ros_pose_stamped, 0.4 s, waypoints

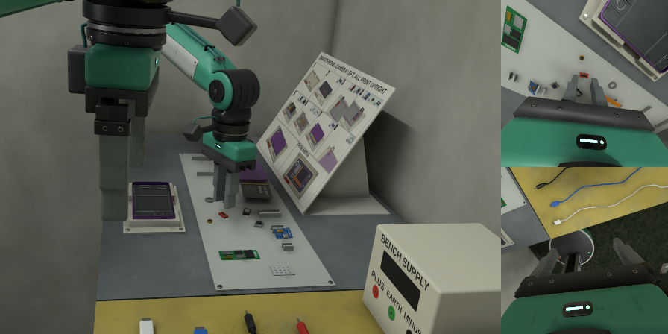R 437 -245 262, 0 0 -100, 0 -100 0, 110. L 561 226 38, 0 -1 -100, -52 85 0, 26. Base. Camera 496 -703 451, 11 93 -35, 99 -8 10
right_pose: {position: {x: 0.4367, y: -0.2452, z: 0.2624}, orientation: {x: -1.000, y: 0.000, z: 0.001, w: 0.000}}
right_gripper: {position: 0.1100}
left_pose: {position: {x: 0.5615, y: 0.2260, z: 0.0379}, orientation: {x: 0.273, y: -0.962, z: 0.002, w: 0.002}}
left_gripper: {position: 0.0259}
base: {forward: 0.0000, left: 0.0000, turn_left: 0.000}

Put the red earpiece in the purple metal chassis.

right_pose: {position: {x: 0.4367, y: -0.2449, z: 0.2624}, orientation: {x: -1.000, y: 0.000, z: 0.001, w: 0.001}}
left_pose: {position: {x: 0.5606, y: 0.2240, z: 0.0146}, orientation: {x: 0.274, y: -0.962, z: 0.003, w: 0.001}}
